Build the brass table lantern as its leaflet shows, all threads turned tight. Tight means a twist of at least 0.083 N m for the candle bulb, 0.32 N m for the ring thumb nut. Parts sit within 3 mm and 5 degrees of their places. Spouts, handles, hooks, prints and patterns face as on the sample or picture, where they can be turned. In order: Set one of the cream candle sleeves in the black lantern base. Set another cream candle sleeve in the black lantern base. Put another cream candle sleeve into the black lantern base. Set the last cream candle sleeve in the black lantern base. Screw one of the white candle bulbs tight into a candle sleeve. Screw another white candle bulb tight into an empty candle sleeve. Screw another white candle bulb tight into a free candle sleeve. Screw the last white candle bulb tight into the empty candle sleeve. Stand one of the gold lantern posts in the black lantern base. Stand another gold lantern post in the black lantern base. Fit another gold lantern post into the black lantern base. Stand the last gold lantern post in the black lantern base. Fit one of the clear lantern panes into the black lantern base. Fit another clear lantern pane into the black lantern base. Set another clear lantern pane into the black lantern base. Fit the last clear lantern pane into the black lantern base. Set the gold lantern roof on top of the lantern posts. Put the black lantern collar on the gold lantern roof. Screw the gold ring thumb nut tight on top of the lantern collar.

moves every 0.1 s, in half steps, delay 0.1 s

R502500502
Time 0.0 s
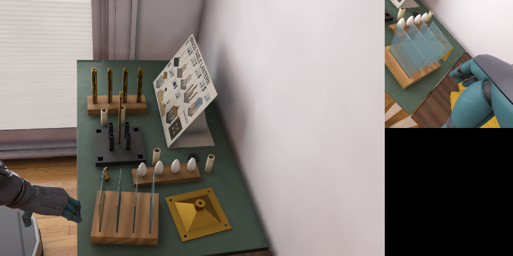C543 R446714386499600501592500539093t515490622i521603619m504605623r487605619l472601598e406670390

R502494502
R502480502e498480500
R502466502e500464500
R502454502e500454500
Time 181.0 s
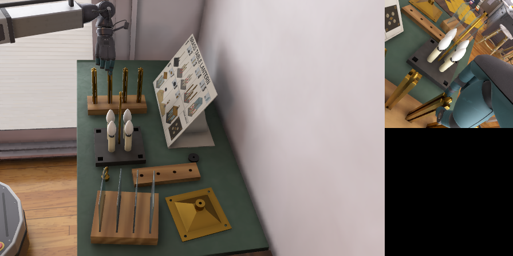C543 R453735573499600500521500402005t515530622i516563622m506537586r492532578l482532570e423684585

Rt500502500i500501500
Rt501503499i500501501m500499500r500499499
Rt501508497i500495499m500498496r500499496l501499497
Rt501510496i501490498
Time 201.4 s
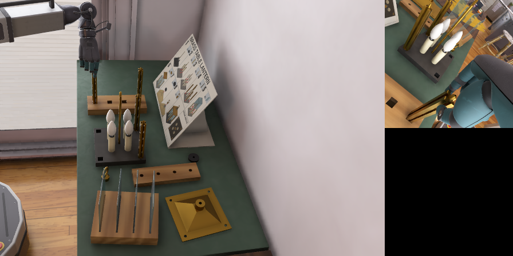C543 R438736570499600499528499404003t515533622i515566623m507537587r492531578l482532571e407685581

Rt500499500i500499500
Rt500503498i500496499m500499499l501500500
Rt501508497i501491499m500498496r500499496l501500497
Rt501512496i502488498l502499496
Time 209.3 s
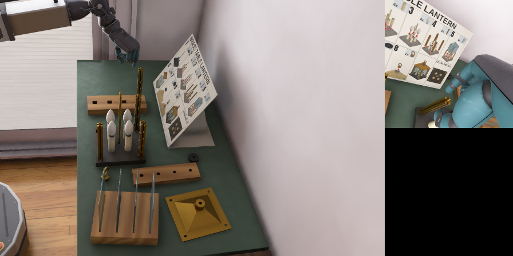C543 R475710560499600498599500486016t515523622i515572623m506536587r492531578l482532570e425664553

R541548589504454501500
R532556570504462499500
R520552543502476498500
R511544520502490500500
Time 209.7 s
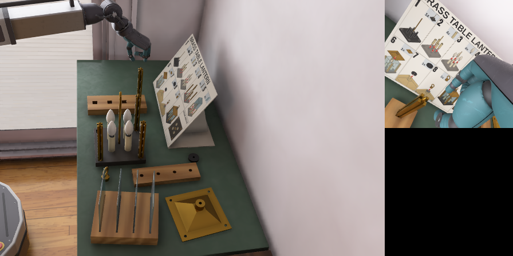C543 R483721578500600499598501518016t515523622i515572623m506536587r492531578l482532570e433673560

R505526505502496500500
hold
R500502498
hold
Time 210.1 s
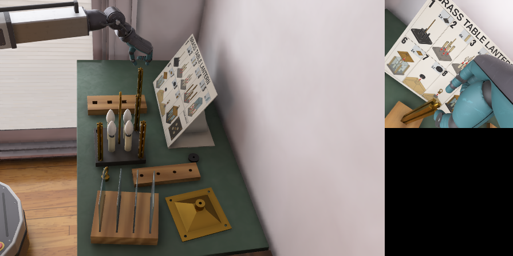C543 R484725579500600499598500521016t515523622i515572623m506536587r492531578l482532570e434676560

hold
hold
R500500498
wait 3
R502516498500506500500t500503500i500497500
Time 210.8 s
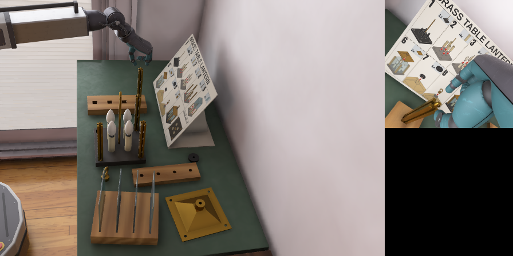C543 R483725579500600499598500521016t515523622i515572623m506536587r492531578l482532570e434676560

R502532500500512500500t500504500i500496500
R502540500t500504500i500495500
R502540500t499504500i500495499
R502532498500502500500t500504500i501495499
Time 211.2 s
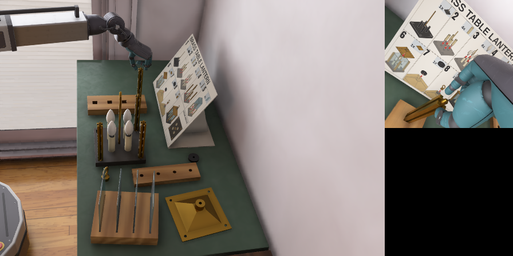C543 R484733580500600499599500516009t515528622i515566623m506536587r492531578l482532570e434683562

R502520498
Rt500504500i500501500
R500502498i499503501
Rt500504500
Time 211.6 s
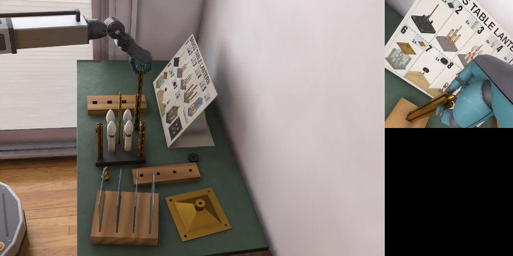C543 R484736580500600499599500515004t515532622i516565622m506536587r492531578l482532570e434685562

Rt500504500i499500500
Rt500504500i501496499
R502500500t500501500
Rt500503499i500497500m500500499r500500499
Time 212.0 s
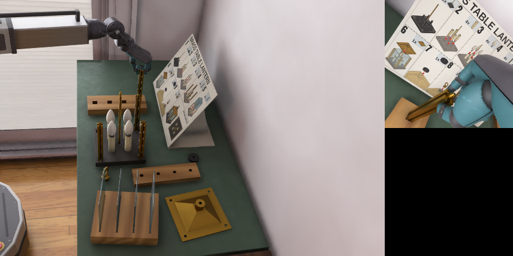C543 R484736580500600499599500515001t515534622i516565622m506536587r492531578l482532570e434685562

Rt501508497i501494500m500498496r500499496l501500497
R500498498t501511496i501491499l502499496
R500482498m500498496r500499496
R500462498t501513496i501489498m500498496r500499496l502499496
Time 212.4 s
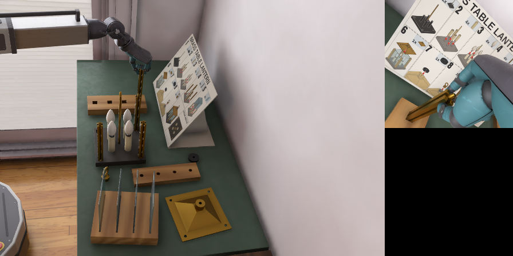C543 R484734580500600499599500515000t515535622i516564622m506534583r492530575l483531567e434684562

R501454496m500498496r500499496l501499496
R497452493t502514495m500499496r500499496l501499496
R487454480t502513495m500499496r500499496l501499496
R477458462500498500500m501499496r500499496l501500497
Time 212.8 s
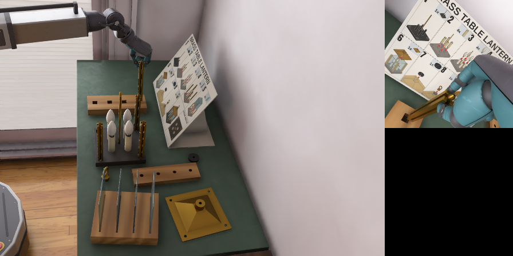C543 R482724578500600499599500515000t515535622i516563622m506533578r492529571l484530561e432675560

R462466442m501499496r500499496
R448474426m500499496r500499496l500501498
R439482408500498502500
R433492397500496502500m500500497r500500497l500501499
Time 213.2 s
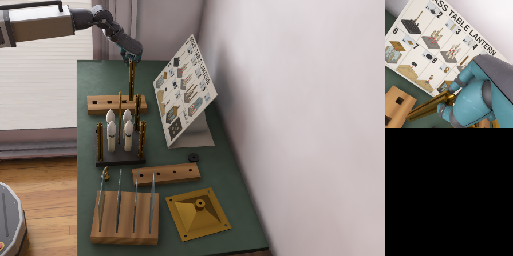C543 R471718562500600500599500517000t515535622i516563622m507532573r492528567l483530558e421670545

R429500392500496500500
R431506397500496500500
R439514408m500501498r500501497l500500499
R447522421498496502500
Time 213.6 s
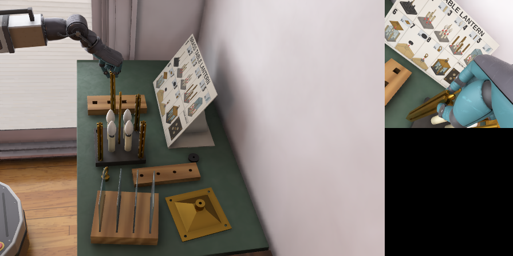C543 R456719540500600500598500520000t515535622i516563622m507532571r492528565l483531557e405671525

R460530441
R474534458
R486532474
R494528485
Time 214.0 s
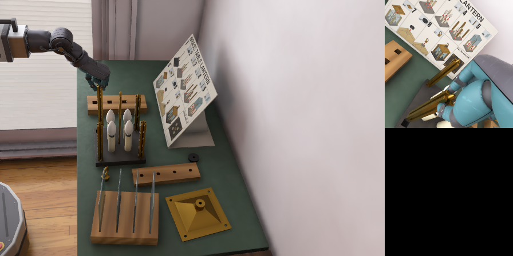C543 R449726530500600500598500521000t515535622i516563622m507533570r492529564l483531556e398677516

R499524494
R500520500
R502512500
R502504500
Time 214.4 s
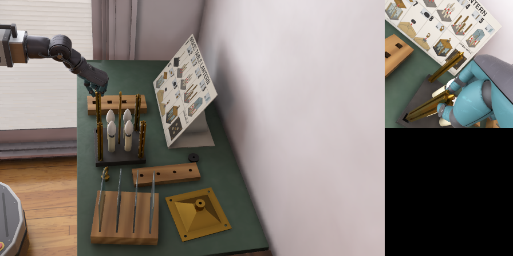C543 R448731529500600499598501521000t515535622i516563622m507533570r492529564l483531556e397680516

hold
hold
hold
hold
hold
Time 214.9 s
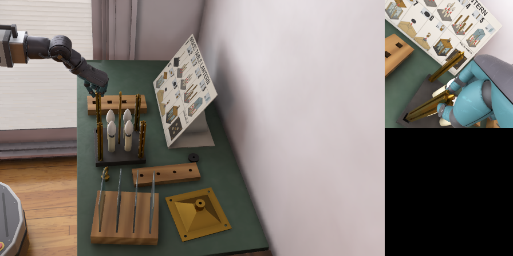C543 R448731529500600499598501521000t515535622i516563622m507533570r492529564l483531556e397680516

R500502500
R498504500
R498504502
R498504502
R500504500
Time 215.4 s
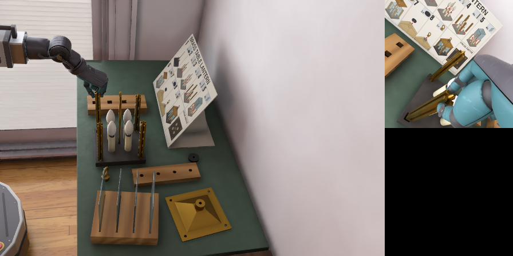C543 R448732529500600499598500521000t515535622i516563622m507533570r492529564l483531556e396681516

R500504500
R500504500
R502504500
R502506498
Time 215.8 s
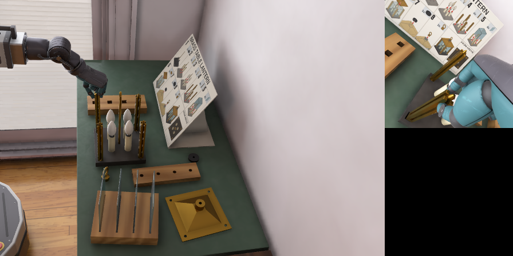C543 R447732529500600499598500521000t515535622i516563622m507533570r492529564l483531556e396682516

R502510498
R502500500
hold
hold
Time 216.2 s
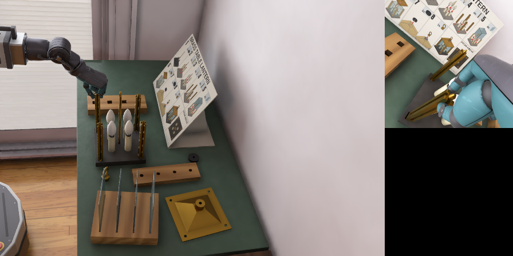C543 R447732529500600499598500521000t516535622i516563622m507533570r492529564l483531556e396682516

Rt502514495l501500501
hold
hold
R500496498
R500492498
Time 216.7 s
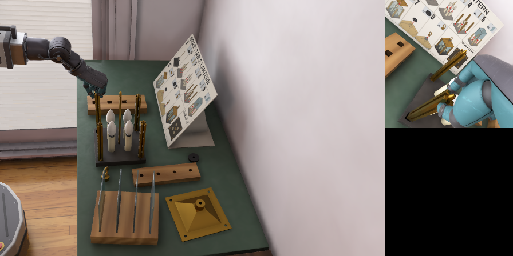C543 R447732529500600499598501521000t516535622i516563622m507533570r493529564l483531556e396682516

R502494500
hold
hold
hold
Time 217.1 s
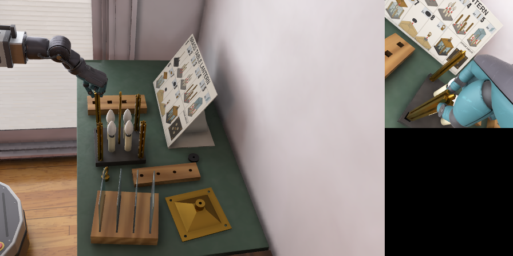C543 R447731529500600499598501521000t516535622i516563622m507533570r493529564l483531556e396681516

hold
R502500498502500502500
R504500499
R506500499502500502500
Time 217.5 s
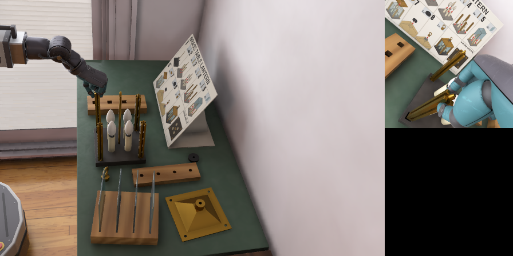C543 R448731529499600500598501521000t516535622i516563622m507533570r493529564l483531556e397681516

R504502499503500505500
R504502499
R504502499
R502504498
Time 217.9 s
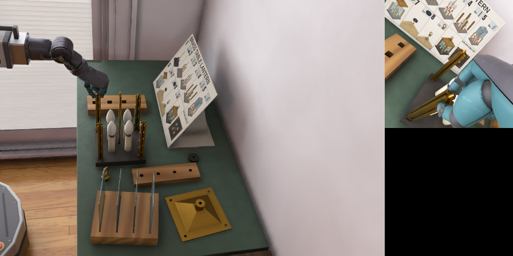C543 R448732529497600501598503521000t516535622i516563622m507533570r493529564l483531556e399681515

R502506500
R502506500
R502506500
R502508500
